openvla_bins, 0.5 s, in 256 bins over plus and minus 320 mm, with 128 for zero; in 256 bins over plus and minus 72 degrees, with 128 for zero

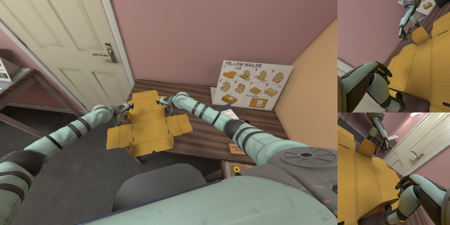R -47 -37 761, -21 44 87, -78 -62 13, 29, tips 12 11 91, 13 68 91, 5 36 63. L -250 0 733, 10 39 91, -45 84 -31, 29, tips 12 -10 91, 13 -68 91, 5 -37 63. Base. Head -14 52. Camera 1454, 1 -58 -82

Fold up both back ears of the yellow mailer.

108 138 135 128 130 131 93 128 128 128 128 128 128 128 128 128 147 131 141 129 126 125 92 128 128 128 128 128 128 128 128 128 128 128 128 128 128
